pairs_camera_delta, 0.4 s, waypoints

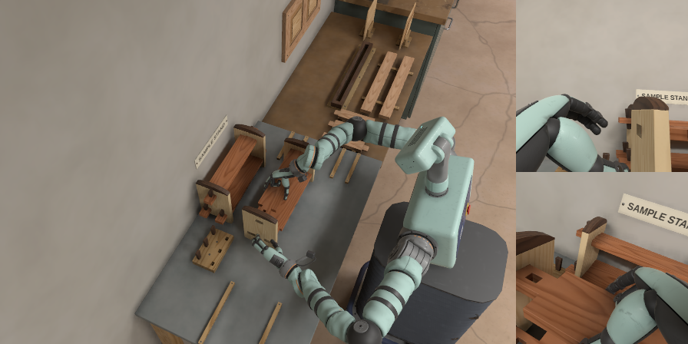R 62 76 1674, -19 88 44, -89 -34 29, 45, tips 13 0 105, 12 78 105, 5 38 52. L 24 228 1574, -28 -48 83, 84 29 45, 48, tips 12 -9 105, 18 -70 106, 4 -70 105. Base. Camera 2363, -3 -60 -80

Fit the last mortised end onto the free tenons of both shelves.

R: position x=+0 y=+0 z=+0 rotation rx=-0.4 ry=+0.1 rz=+0.0 grip=-15 thumb thumb_x=+4 thumb_y=+38 thumb_z=-5 index index_x=+4 index_y=-38 index_z=-6 middle middle_x=+0 middle_y=+0 middle_z=+0 | L: position x=-14 y=+5 z=+36 rotation rx=-6.5 ry=+14.0 rz=-4.9 grip=-1 thumb thumb_x=+1 thumb_y=-1 thumb_z=+0 middle middle_x=+0 middle_y=+1 middle_z=-1 | base forward=+0 left=-1 turn_left=+0.0
